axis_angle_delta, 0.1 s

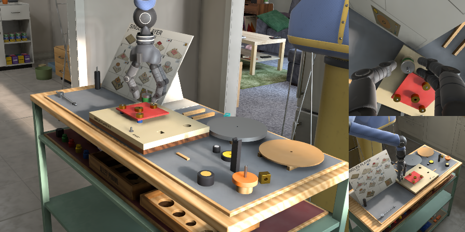R 710 -333 84, -1 1 -100, -46 89 1, 51, tips 0 -38 176, 15 36 178, -15 37 178. Base. Camera 1512 808 500, -60 -73 -33, -78 62 3

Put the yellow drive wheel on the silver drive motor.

position: 0.0 0.0 0.0; gripper: 5.6; thumb: 0.0 -0.3 0.0; index: 0.0 0.2 0.0; middle: 0.0 0.2 0.0
base: 0.0 0.0 0.0
